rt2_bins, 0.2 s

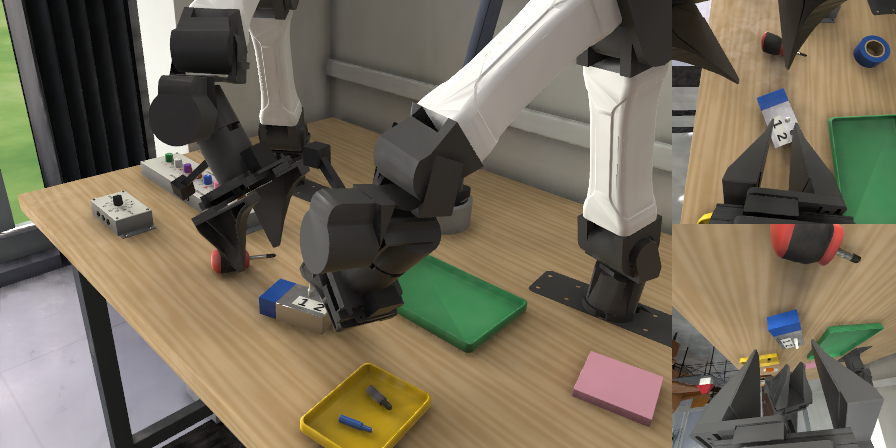R 360 -48 75, -11 55 -83, -99 -16 2, 68. L 341 38 78, -10 -63 -77, -95 29 -11, 26. Camera 783 451 445, -67 -58 -46, -66 75 2

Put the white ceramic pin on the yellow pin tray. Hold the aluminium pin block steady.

0 130 134 119 130 123 132 24 126 122 116 129 136 131 166
